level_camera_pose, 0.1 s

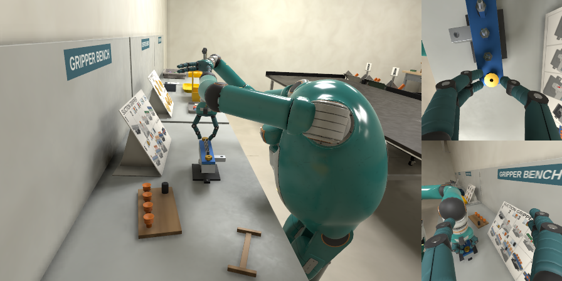R -68 157 1318, -41 13 -90, -91 -3 41, 126, tips 0 -75 146, 12 74 147, -12 74 147. L -3 409 1148, 0 99 -16, -99 1 10, 29, tips 0 23 146, 12 -23 147, -12 -22 147. Base. Camera 536, 2 35 94, 100 -5 0
R483539579459513410409497541126t500500500i500500500m500500500 L499602537500599484401501510029t500500500i500500500m500500500 B500500500

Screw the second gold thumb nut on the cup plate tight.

L499602537500599485407494464028i500501500m500501500
